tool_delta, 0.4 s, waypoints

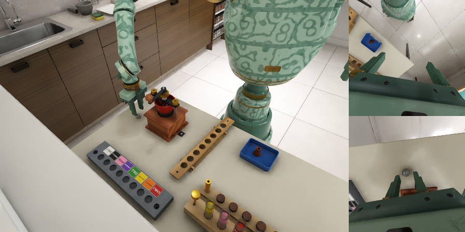R -182 611 677, 1 100 -1, 54 0 84, 35. L 519 346 492, 1 100 0, 99 -1 -13, 110. Base. Camera 654, -3 70 72, 100 4 0

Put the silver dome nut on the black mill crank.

R501497529500500500500 L500500500 B500500500
